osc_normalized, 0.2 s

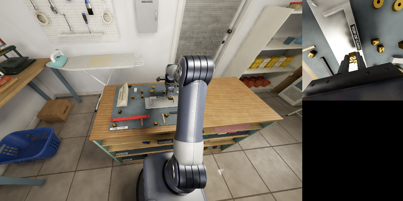R 575 -51 76, 0 0 -100, 100 -3 0, 23. Base. Head -6 49. Camera 20 145 655, 66 -7 -75, -11 -99 0

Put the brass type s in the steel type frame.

[0.002, -0.005, -0.026, 0.000, 0.000, 0.014, 0.80, 0.000, 0.000, 0.000, 0.000, 0.000]
